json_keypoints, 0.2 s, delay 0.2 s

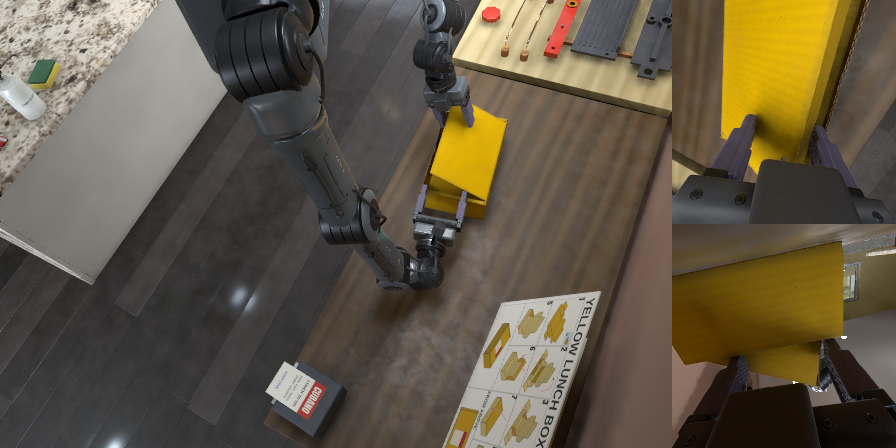R 280 -99 895, 27 96 3, -96 27 0, 84. L 323 90 932, 27 -17 -95, -91 30 -31, 60. Base. Camera 230 -734 2015, -17 45 -88, 98 3 -17
{"right": {"points": [248.6, -214.5, 891.6, 330.5, -112.6, 894.9, 230.3, -85.0, 894.7]}, "left": {"points": [290.7, 109.8, 1046.0, 286.3, 101.8, 919.8, 358.9, 78.2, 944.3]}, "base": [0.0, 0.0, 0.000]}

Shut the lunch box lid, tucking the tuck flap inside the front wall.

{"right": {"points": [248.1, -214.6, 889.0, 330.1, -112.7, 889.3, 229.6, -85.1, 889.4]}, "left": {"points": [269.0, 118.1, 1022.8, 273.5, 107.1, 894.2, 355.7, 80.4, 934.7]}, "base": [0.1, 0.0, 0.000]}
